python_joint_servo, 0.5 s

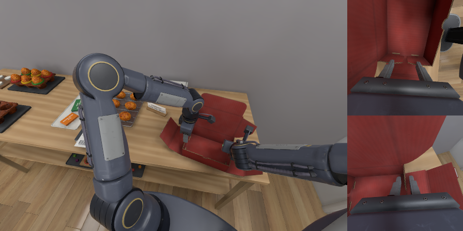R joints -18 30 6 130 -110 35 119, 458 -98 936, 64 0 -77, 0 -100 0, 22. L joints -2 32 20 105 -35 57 -47, 434 115 946, 1 0 -100, -100 0 -1, 60. Torso joints 516. Base. Camera 45 30 1528, 61 25 -75, 38 -93 0
right.servo_j([-0.322, 0.515, 0.106, 2.262, -1.924, 0.607, 2.085])
right.gripper.move(0.022)
left.servo_j([-0.040, 0.557, 0.341, 1.839, -0.619, 0.988, -0.827])
left.gripper.move(0.060)
torso.move(0.516)
base.move(0.000, 0.000, 0.000)

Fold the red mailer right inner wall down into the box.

right.servo_j([-0.184, 0.406, 0.265, 2.024, -0.902, 0.736, 1.051])
left.servo_j([-0.036, 0.565, 0.338, 1.843, -0.623, 0.978, -0.826])
left.gripper.move(0.054)
